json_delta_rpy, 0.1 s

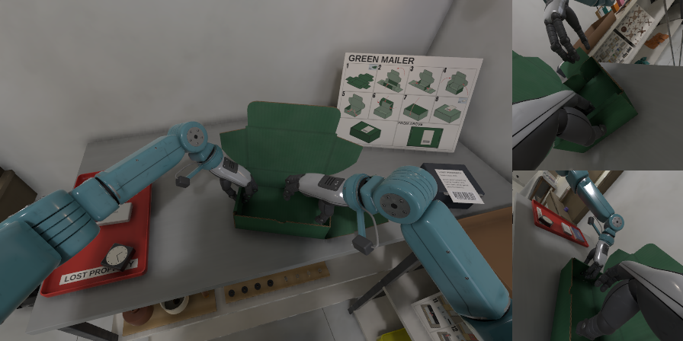R 436 -106 952, 19 13 -97, 62 76 22, 68, tips 15 5 125, 21 88 125, 4 88 125. L 523 54 867, 2 4 -100, 3 100 4, 4, tips 18 -48 121, 22 -66 125, 4 -69 123. Base. Head 0 48. Camera 129 0 1410, 67 0 -74, 0 -100 0

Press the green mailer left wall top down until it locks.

{"right": {"position": {"x": 1.6, "y": 20.9, "z": -2.3}, "rotation": {"roll": 0.4, "pitch": 0.2, "yaw": -0.6}, "grip": 0.72}, "left": {"grip": 0.00}}
